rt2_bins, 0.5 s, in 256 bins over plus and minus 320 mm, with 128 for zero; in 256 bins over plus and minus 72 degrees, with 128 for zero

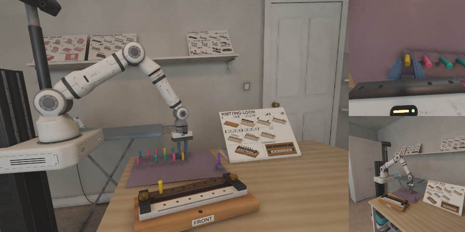R 607 152 67, 0 0 -100, -98 -22 0, 25. Base. Camera 550 -695 406, 2 99 -15, 100 -3 -6

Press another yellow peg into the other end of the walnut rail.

0 128 128 125 128 128 128 254 128 128 128
